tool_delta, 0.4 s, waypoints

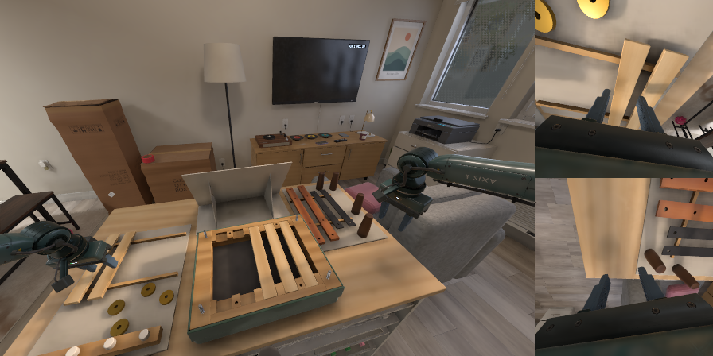R 382 393 400, 12 99 8, -49 -1 87, 50. L -511 520 333, -7 96 29, -98 0 -22, 47. Base. Camera 584, 0 52 86, 100 0 0

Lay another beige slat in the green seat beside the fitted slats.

R500500500500500500500 L513498529 B500500500
